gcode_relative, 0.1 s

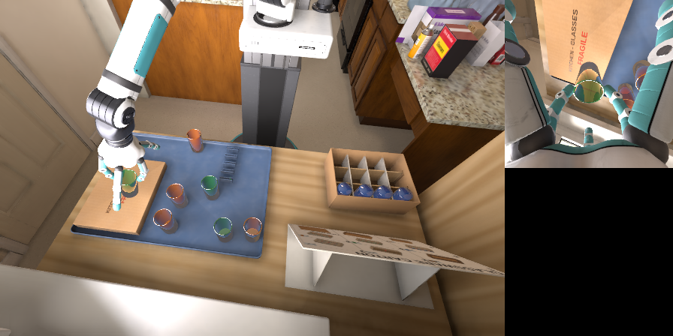R 672 -359 980, 6 -28 -96, 66 73 -17, 158, tips 0 -118 127, 111 -36 129, 20 29 153, -69 95 129, -33 -11 153. Base. Camera 986 47 1552, -56 -6 -83, -14 99 2

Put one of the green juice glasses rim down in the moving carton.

G91 G1 X0.1 Y-0.5 Z-8.8
